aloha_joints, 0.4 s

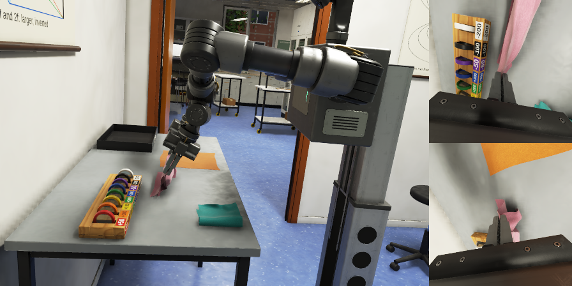R joints 98 21 -122 110 -56 -27 81, 556 -157 89, 42 4 -91, -90 -8 -42, 2. L joints 100 1 -122 103 -64 -21 105, 541 59 92, 41 4 -91, -91 -7 -41, 2. Torso joints 800. Base. Camera 406 1113 464, -1 -97 -25, -100 -1 9
[1.737, 0.026, -2.122, 1.798, -1.115, -0.368, 1.836, 0.02, 1.715, 0.362, -2.128, 1.921, -0.981, -0.473, 1.408, 0.02, 0.800, 0.000, 0.000, 0.000]

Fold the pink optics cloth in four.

[1.685, -0.020, -2.156, 1.870, -1.158, -0.499, 1.969, 0.00, 1.660, 0.360, -2.155, 2.004, -0.986, -0.626, 1.477, 0.05, 0.800, 0.000, 0.000, 0.000]
